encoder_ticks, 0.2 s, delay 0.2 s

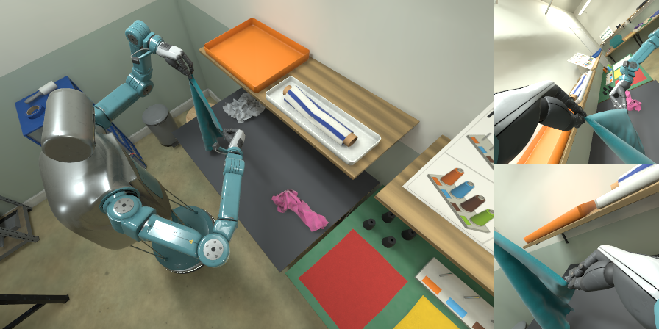R joints 74 62 -69 112 101 -22 54, 519 -109 311, -9 93 -37, 100 10 0, 0, tips 15 44 125, 22 49 125, 6 48 126. L joints 88 22 -25 95 79 -89 1, 517 70 502, 21 -37 -91, -45 79 -43, 0, tips 14 -45 123, 22 -50 126, 4 -42 122. Torso joints 296. Base. Camera 307 -707 1073, 21 47 -86, 79 -60 -13
2889,2748,1259,3321,3203,1793,2659,0,15,44,125,22,49,125,6,48,126,3051,2297,1760,3128,2952,1037,2058,0,14,-45,123,22,-50,126,4,-42,122,296,0,0,2048

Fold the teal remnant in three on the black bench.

2889,2748,1259,3321,3202,1793,2660,0,18,73,112,18,29,116,5,39,120,3051,2297,1760,3128,2952,1037,2058,0,18,-67,112,19,-31,117,5,-38,120,296,0,0,2048
